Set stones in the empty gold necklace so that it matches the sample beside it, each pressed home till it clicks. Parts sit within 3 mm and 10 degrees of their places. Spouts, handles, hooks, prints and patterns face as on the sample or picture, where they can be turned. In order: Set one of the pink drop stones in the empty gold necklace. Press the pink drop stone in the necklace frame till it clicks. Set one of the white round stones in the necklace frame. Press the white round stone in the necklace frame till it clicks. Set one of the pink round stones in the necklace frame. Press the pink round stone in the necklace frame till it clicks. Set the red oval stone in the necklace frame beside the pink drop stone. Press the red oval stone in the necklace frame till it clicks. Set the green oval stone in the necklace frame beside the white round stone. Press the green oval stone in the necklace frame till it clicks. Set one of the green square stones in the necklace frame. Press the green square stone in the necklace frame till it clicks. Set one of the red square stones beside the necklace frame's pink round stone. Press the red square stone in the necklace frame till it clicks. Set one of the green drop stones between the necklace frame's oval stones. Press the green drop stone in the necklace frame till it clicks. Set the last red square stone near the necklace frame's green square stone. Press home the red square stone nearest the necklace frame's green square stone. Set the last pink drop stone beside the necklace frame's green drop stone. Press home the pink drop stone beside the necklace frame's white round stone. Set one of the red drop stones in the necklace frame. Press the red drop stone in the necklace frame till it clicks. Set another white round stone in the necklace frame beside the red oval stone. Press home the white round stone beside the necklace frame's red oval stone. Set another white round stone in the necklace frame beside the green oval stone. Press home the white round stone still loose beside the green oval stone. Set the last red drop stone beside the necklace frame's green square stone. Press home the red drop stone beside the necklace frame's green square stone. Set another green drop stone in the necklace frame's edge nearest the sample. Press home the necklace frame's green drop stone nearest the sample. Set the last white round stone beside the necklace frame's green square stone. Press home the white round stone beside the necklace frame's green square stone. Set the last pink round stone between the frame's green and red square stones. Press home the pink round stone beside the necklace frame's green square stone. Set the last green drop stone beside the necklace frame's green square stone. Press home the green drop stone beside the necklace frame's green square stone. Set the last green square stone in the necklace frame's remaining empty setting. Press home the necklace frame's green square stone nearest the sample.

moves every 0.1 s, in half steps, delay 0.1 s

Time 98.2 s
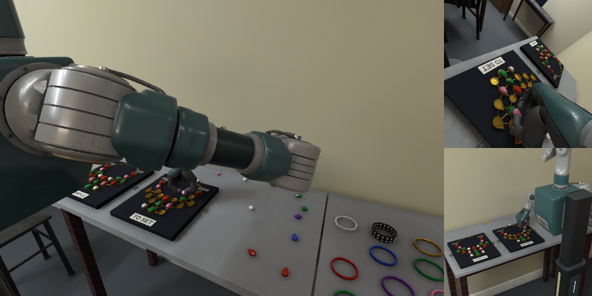C523 R461612414514599496404515523004t518533607i518558608m507545563r490542556l478541551e529552351

R392502495
R421512495
R446516497
R472514498
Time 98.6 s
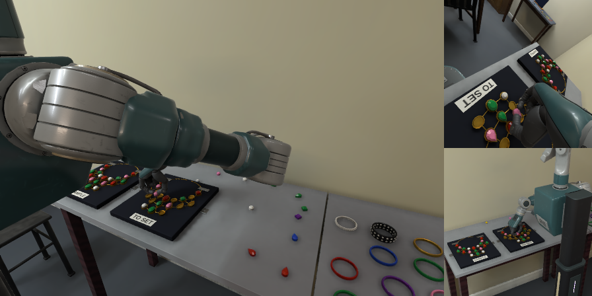C523 R439612413514599496404515523004t518533607i518558608m507545563r490542556l478542551e520556363

hold
hold
R498500499
hold
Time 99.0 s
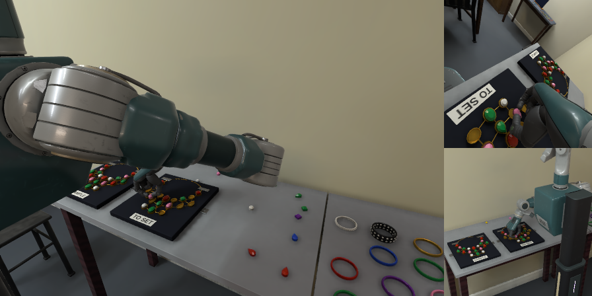C523 R436614413514599496404514523004t518533607i518558608m507545563r490542556l478542551e518558364

R498508499
R499518497500498500500
R501520496
R499512497
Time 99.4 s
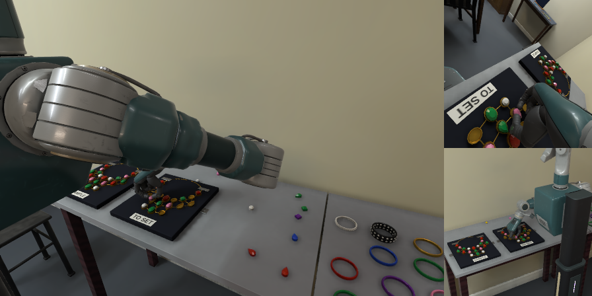C523 R436617412514599496404514522004t518533607i518558608m507545563r490542556l478542551e518558364

R498506499
hold
hold
hold
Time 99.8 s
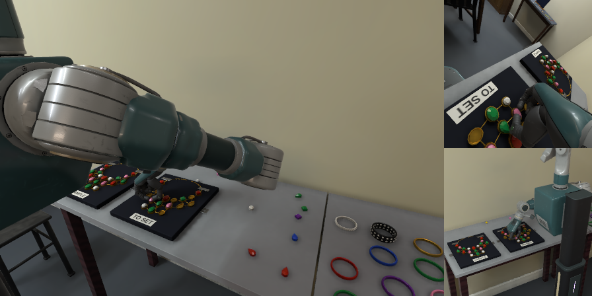C523 R436618412514599496404514522004t518533607i518558608m507545563r490542556l478542551e518559363

Rt500502498i501496498
R498502499t500499500i500499500
Ri500501500
Rt500498500i500502500
Rt500497500i500503500
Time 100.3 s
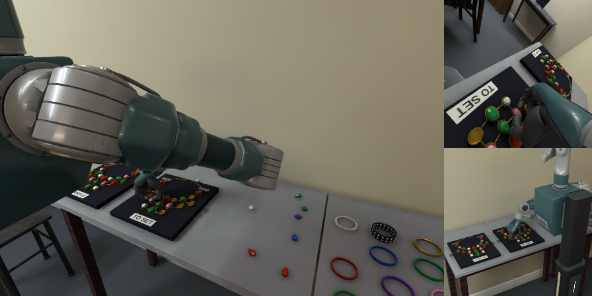C523 R436618412514599496404514522005t518532607i518558608m507545563r490542556l478542551e518559363

Rt500497500i499503500
R498492499501500503500t500494500i499508500m500499504r500500503l500500502
R497484498503500507500t500496500m500499506r500499503l500499503
R492482502504500515500m500500506r500498507l501498506
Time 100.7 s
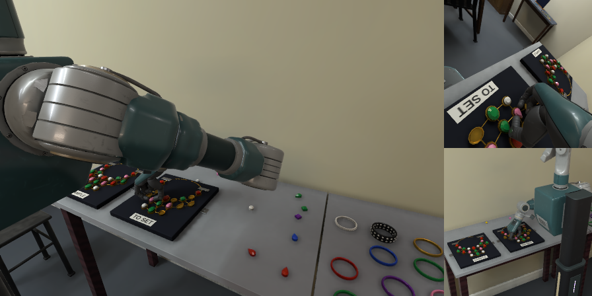C523 R436618412513599496404514522011t518528607i518563608m507545564r490542557l478542551e518559363

R483484503504500522500m500500506
R478492504505500525500m500499505r500500503l500500503
R477498506505500521500r500500502l500500502
R481506504504500512500m500500502r500500502l500500502
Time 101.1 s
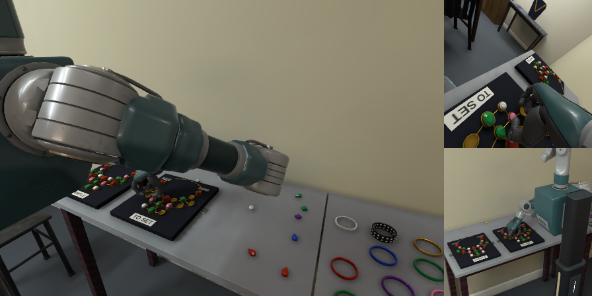C523 R433615413500600499403500523015t518526607i517568608m507544572r490540563l479540557e520561359

R489510502
R496514499r500500502
R498518499
R498520499500500500500l500499501
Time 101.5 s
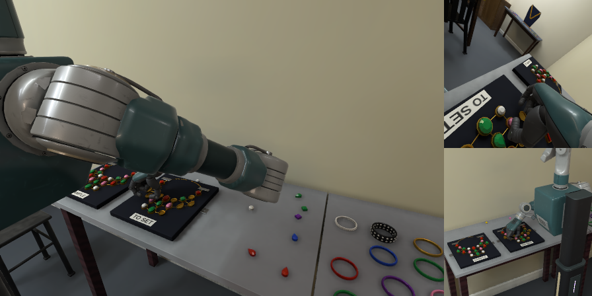C523 R431616414494600501403494523015t518526606i517568608m507544574r490540565l478540559e519563358

R498522499t500499501
Rt499499502
hold
hold
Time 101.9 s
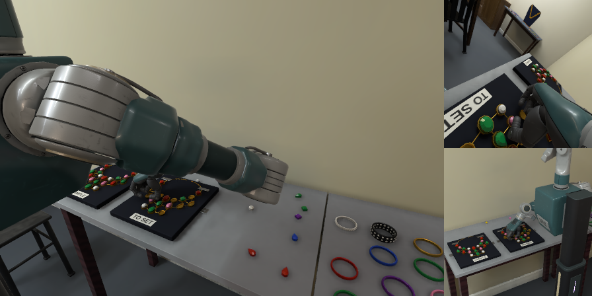C523 R431617414494600501403494523014t518527603i517568608m507544574r490540566l478539560e519563358

R497496498t499496505i500501500
R501476496
R520472485t499496505
R545480465t500499500
R573492446t500501498
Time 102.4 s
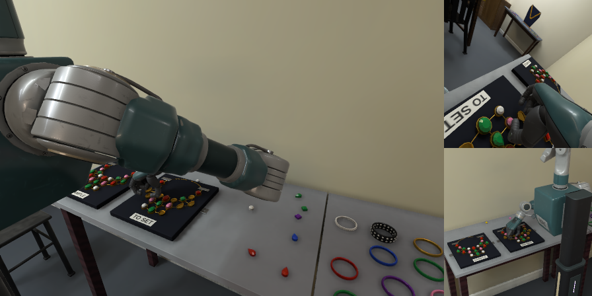C523 R432614413494600501403494523018t517524608i517569608m507544574r490540566l478539560e520562357

R593498435498500499500e561464411
R602500432
R603500430499500497500
R602500429499500497500
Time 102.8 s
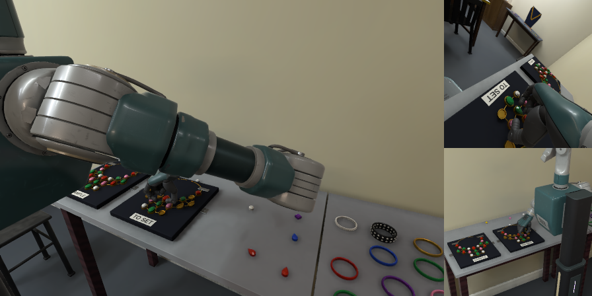C523 R450613401494600501403494523017t517524606i517569608m507544574r490540566l478539560e532555340

R602500429
R603502430498500496500
R603502430
R603500430
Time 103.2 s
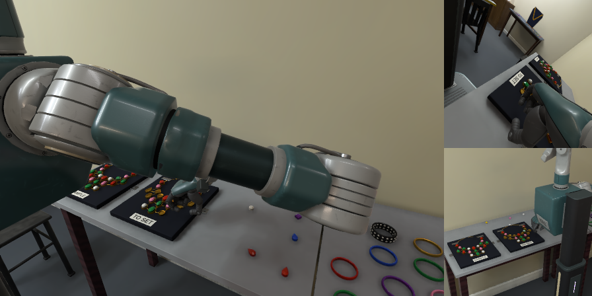C523 R471613386496600501403496523017t517524606i517569608m507544574r490540566l478539560e539546317

R603500430499500497500
R602500432
R602500429498500496500
R603500430
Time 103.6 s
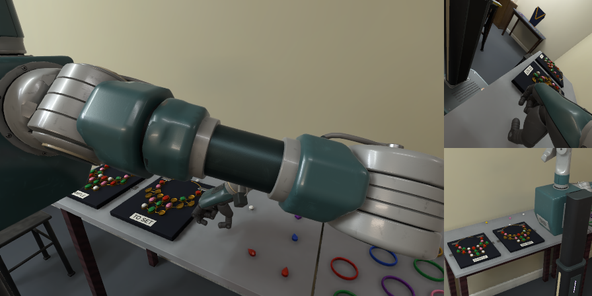C523 R492613372497600500403497523017t517524606i517569608m507544574r490540566l478539560e540534299

R603502430
R603512430499500497500
R600522430
R592528436
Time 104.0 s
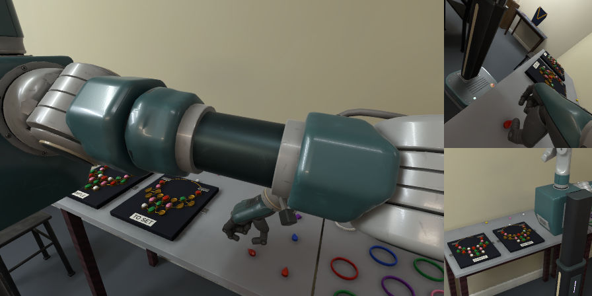C523 R514613358498600500403498524017t517524606i517569608m507544574r490540566l478539560e538524287

R580526446498500499500
R559522460
R538516473499500497500
R516508487499500497500
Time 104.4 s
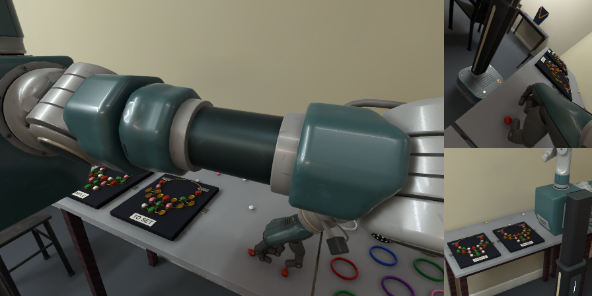C523 R531619347498600500403498524017t517524606i517569608m507544574r490540566l478539560e537521284

hold
hold
hold
hold
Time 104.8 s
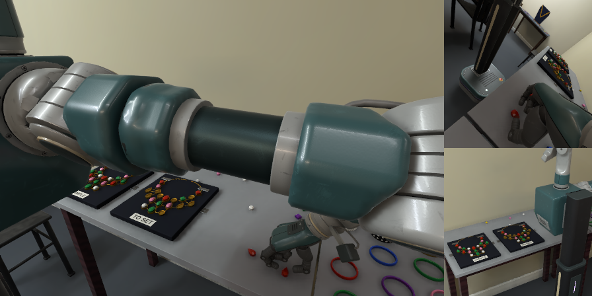C523 R533620345499600499403499524017t517524606i517569608m507544574r490540566l478539560e537521284

R496508499500502500500t500503500i500497500
R496516499500504500500t501505500i501495500
R497516501i501495500
R498508499i500495500
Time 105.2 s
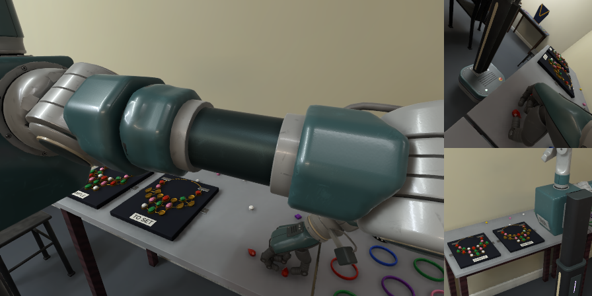C523 R533622345499600499403499526012t517528606i518565608m507544574r490540566l478539560e537522285

Rt500502500i500495500
R497500498i500495500
Rt500503500i501494500
Rt500503500i501494500
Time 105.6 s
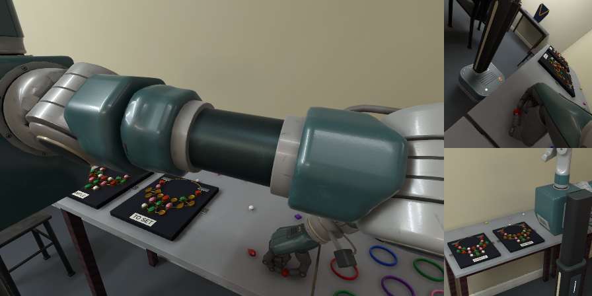C523 R533623345499600499403499526006t517530607i518560608m507544574r490540566l478539560e537523285

Rt500504500i501494500
Rt500501499i500498498
R498498499t501504497i501496496m500500498r500500498l501501498
R498486499m500500497r500500497
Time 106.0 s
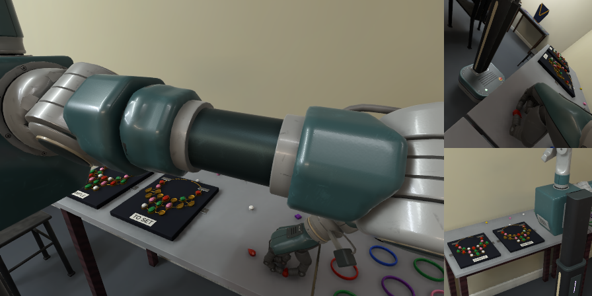C523 R533622345499600499403499526004t518531607i518557609m507544574r490540566l478539560e537522285

R493472503t500505497i501494497m500500497l501500497
R474462516i501493497m500500497r500500497l500500497
R450462534
R421468555t500506497i502491496m500500497r500500497l500500498
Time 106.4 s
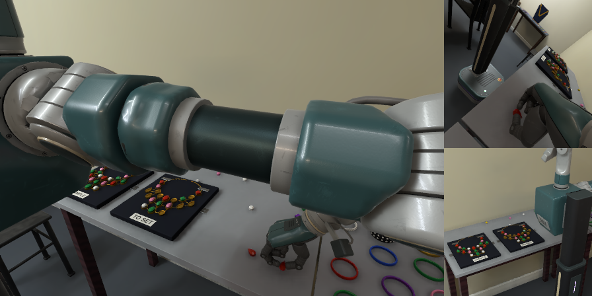C523 R530617347499600499403499526004t518533607i518558609m507544570r490540562l479539556e536520284

R402476569m500500497r500500497l501501498
R392482577
R391484576m500500497r500501497l500501498e513540545
R391488576e514544558
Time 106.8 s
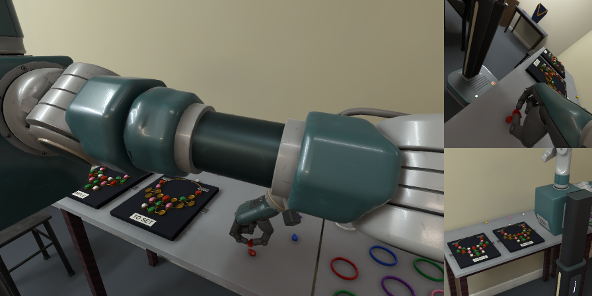C523 R511613361500600499403500525003t518532607i520558609m507544567r490540559l479540554e538524287

R391492576m500500497l500500498
R391496576500500500500m500501498r499501498l500501498
R391498576
R391498576
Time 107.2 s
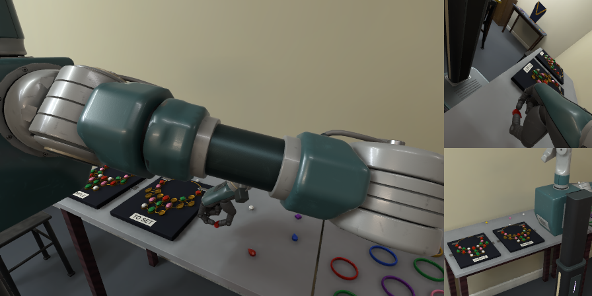C523 R490612377500600499403500525004t518532607i520558609m507545563r490541557l478541551e540535301

R391500576m500500499r500502499
R391498576e484550610
R390500573500498500500
R392498574
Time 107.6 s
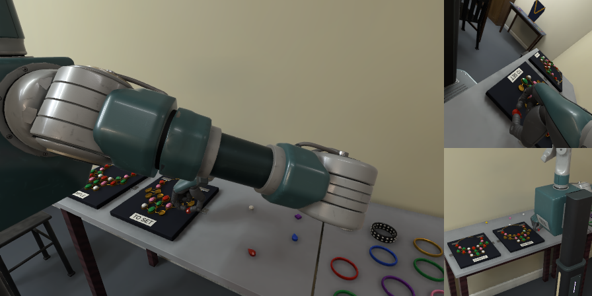C523 R468612392500600498403501525004t518532607i520558609m507545562r490543556l478542551e538547322

R392500574
R392498574
R393500572
R402504566
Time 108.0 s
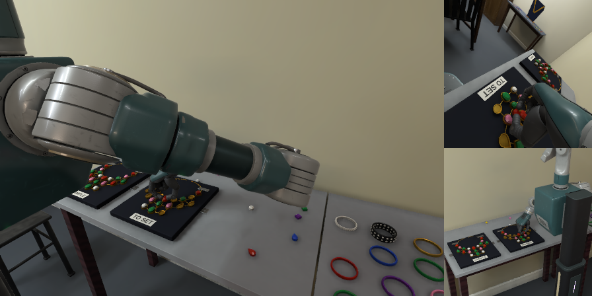C523 R446612408500600498403501524004t518532607i520558609m507545562r490543556l478542551e529556346

R415508558
R438512542e455510556
R458512527e469506535
R479508513
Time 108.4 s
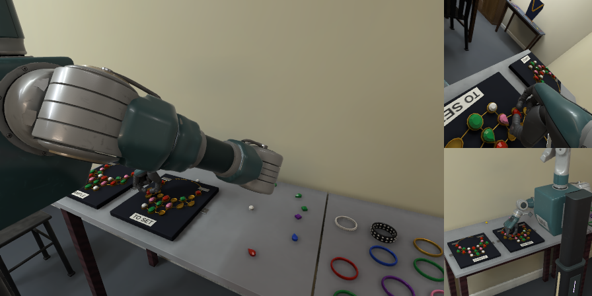C523 R431614419501600498403501524004t518532607i520558609m507545562r490543556l478542551e517561363

hold
hold
R498500499
hold
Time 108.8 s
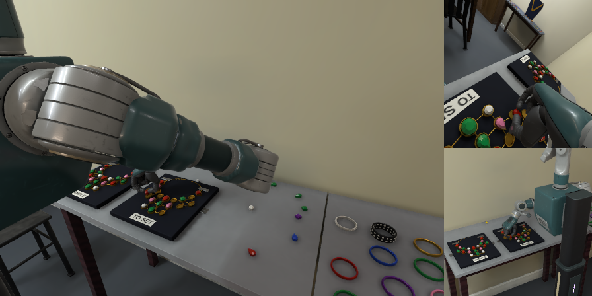C523 R430614420501600499403501524004t518532607i520558609m507545562r490543556l478542551e515561365

R499508502502500501500
R500514500
R500514500503502499500
R498510499
R498506499
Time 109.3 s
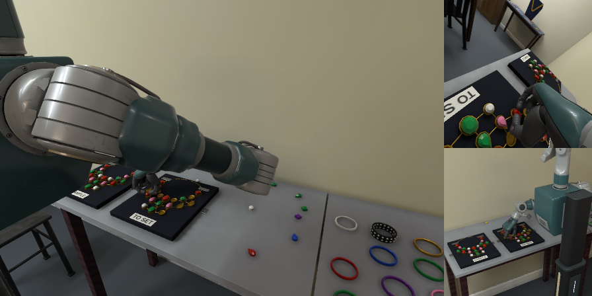C523 R430617420500600500403500524004t518532607i520558609m507545562r490543556l478542551e515562364

hold
hold
hold
Rt500503498i500496498
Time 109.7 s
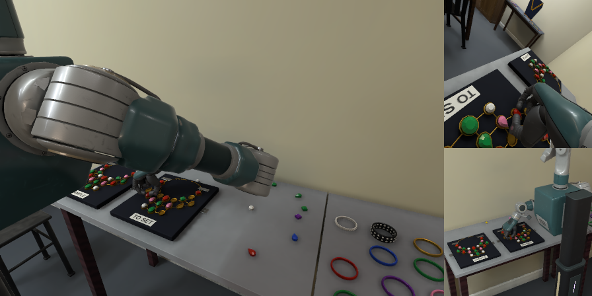C523 R430617420500600500403500525004t518532607i520558609m507545562r490543556l478542551e515563363

R498502499t500499500i500499500
Ri500501500
Rt500498500i500502500
Rt500497500i500503500
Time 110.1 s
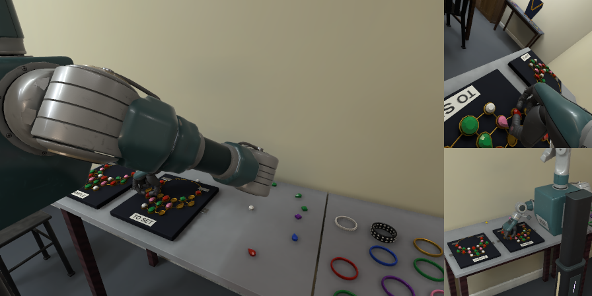C523 R430617420500600500403500525005t518532607i519558609m507545562r490543556l478542551e515563363

Rt500497500i500504500
R497492501499500502500t499492501i499510499m500499504r500498504l500499503
R496486499501500503500t499496500i498508499m500499506
R492482502501500506500t499498499i498505499m499500507r500498507l501498506
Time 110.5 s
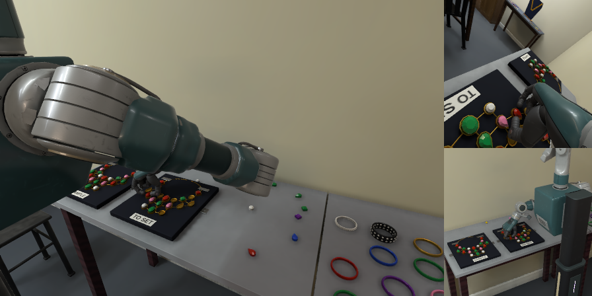C523 R430617420500600500403500525015t518525608i519566608m507544565r490542558l478541552e515563363

R483486503503500507500t500501499m499500506
R477494506502500508500m500500506l500500503
R474500506501500506500r500500502l500500502
R481506504501500503500r500500502l500500502
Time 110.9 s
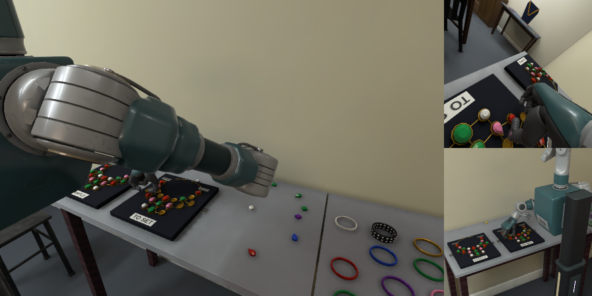C523 R427615421495600501403495525016t517525607i517568608m506544573r490541563l478540557e515563364

R489510502r500500502
R497516498r500500502
R498516499
R498520499
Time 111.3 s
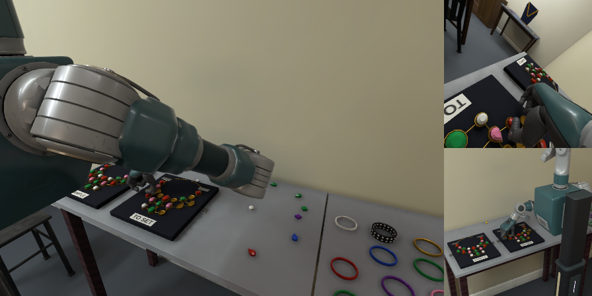C523 R425616422494600502403494525015t517526606i517568608m507544574r490540566l478539559e513565364

R498520499
R497520498
hold
hold
R497496498t499496505i499501500
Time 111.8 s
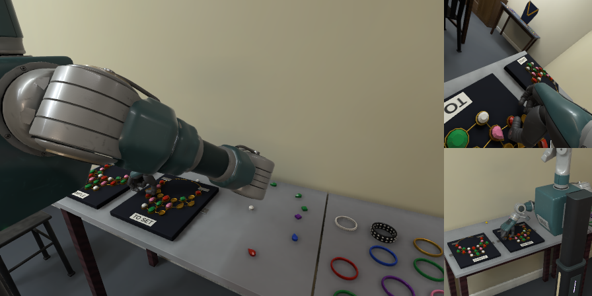C523 R426617422495600502403494525014t517527604i517568608m507544574r490540566l478539559e513565364

R500476500i500501500
R518472512501504503500t499495504i500501500
R541480525500510500500t500499500
R568492542499516497500t500501498
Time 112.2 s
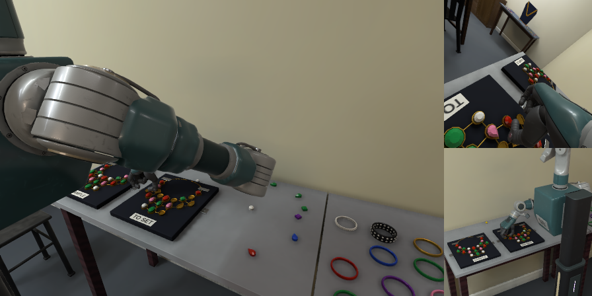C523 R428613423494600502404494527019t516523609i517569608m507544574r490540566l478539559e514564364

R584496555499520497500
R594498561499522497500
R594502561498522496500e518478498
R595512562498522496500
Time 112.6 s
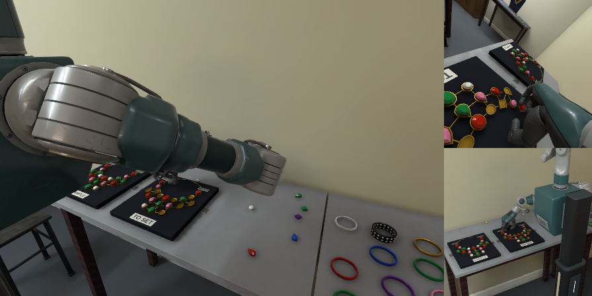C523 R445613434496600501408496540018t517524606i517570608m507544574r490540566l478539559e518560362

R593522563498520496500
R584528555498520496500
R571526548499518494500
R551522535501512496500
